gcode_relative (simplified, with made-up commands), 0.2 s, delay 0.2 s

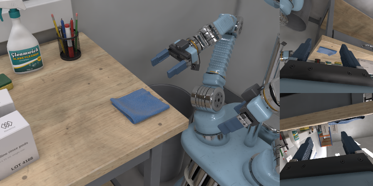R 335 -200 947, 97 0 -26, 0 100 0, 78. L 385 144 995, 15 -55 -82, 97 25 0, 79. Camera 912 467 1529, -46 -64 -62, -81 58 1

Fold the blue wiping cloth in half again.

M2
